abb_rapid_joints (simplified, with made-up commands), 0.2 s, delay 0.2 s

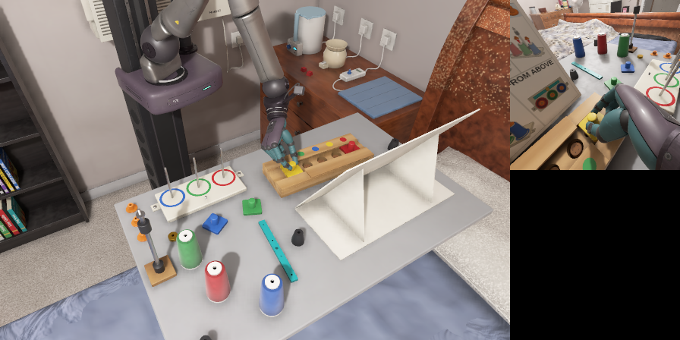R joints -20 46 12 115 82 -55 30, 541 101 61, 65 11 -75, 16 -99 -1, 6, tips 15 32 124, 15 61 125, 7 45 63, -10 42 56, -22 42 51. Torso joints 699. Base. Camera 1052 -483 754, -55 48 -68, 66 75 -1
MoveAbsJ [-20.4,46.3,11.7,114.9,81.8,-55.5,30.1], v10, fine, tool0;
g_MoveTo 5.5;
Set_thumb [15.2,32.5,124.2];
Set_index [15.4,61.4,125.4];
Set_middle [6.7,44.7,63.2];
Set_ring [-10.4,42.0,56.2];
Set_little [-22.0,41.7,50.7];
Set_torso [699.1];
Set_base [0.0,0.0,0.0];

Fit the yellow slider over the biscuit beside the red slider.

MoveAbsJ [-23.3,48.8,11.2,114.4,79.7,-59.5,35.5], v60, fine, tool0;
g_MoveTo 0.0;
Set_thumb [16.3,50.0,119.2];
Set_index [18.4,45.0,119.1];
Set_middle [6.6,44.7,63.1];
Set_ring [-10.6,42.2,56.1];
Set_little [-21.6,41.7,50.5];
Set_base [0.0,0.1,0.0];
